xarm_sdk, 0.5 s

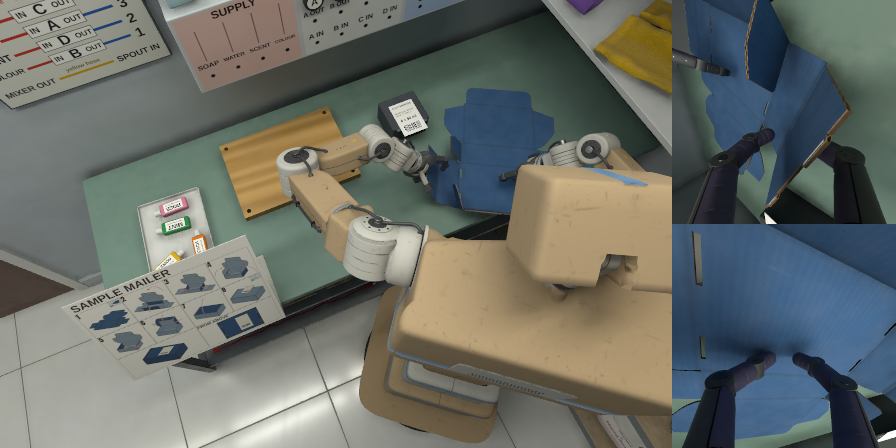R 487 -33 22, 20 29 -94, -42 89 19, 18, tips 0 -17 145, 0 18 147. L 432 181 60, 37 -49 -79, -47 64 -61, 22, tips 0 20 146, 0 -18 147. Base. Camera -218 246 1173, 35 14 -93, 27 -96 -4
right.set_servo_cartesian([487.3, -33.3, 21.9, 168.6, 17.4, -158.2])
right.set_gripper_position(122)
right.move_thumb(0.0, -17.2, 145.3)
right.move_index(0.0, 17.5, 146.6)
left.set_servo_cartesian([432.4, 180.6, 59.7, -142.1, 0.2, -143.5])
left.set_gripper_position(151)
left.move_thumb(0.0, 20.5, 146.1)
left.move_index(0.0, -18.5, 146.9)
base.move(0.0, 0.0, 0.0)

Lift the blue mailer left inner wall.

right.set_servo_cartesian([484.2, -34.2, 12.3, 168.0, 16.8, -158.3])
right.set_gripper_position(207)
right.move_thumb(0.0, -29.3, 149.3)
right.move_index(0.0, 17.9, 146.7)
left.set_servo_cartesian([438.1, 144.1, 86.8, -151.7, -0.1, -150.9])
left.set_gripper_position(130)
left.move_thumb(0.0, 17.9, 145.6)
left.move_index(0.0, -18.2, 146.8)
base.move(0.1, -0.2, 0.0)
